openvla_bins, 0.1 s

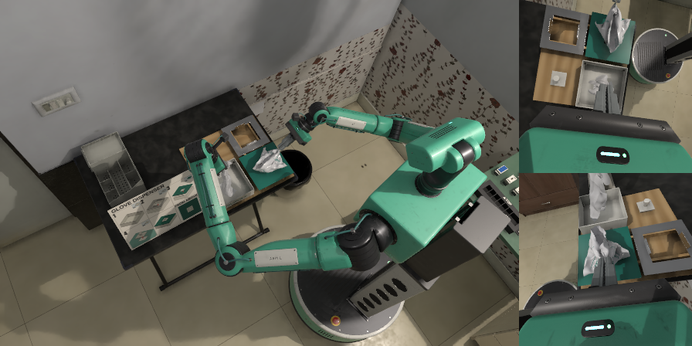R 91 -109 1753, -70 62 35, -51 -78 36, 2. L -133 -32 1597, 35 19 92, 51 79 -35, 2. Base. Camera 2383, 6 -44 -89

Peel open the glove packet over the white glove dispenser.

128 128 128 128 128 128 6 128 128 128 128 128 128 8 128 128 128
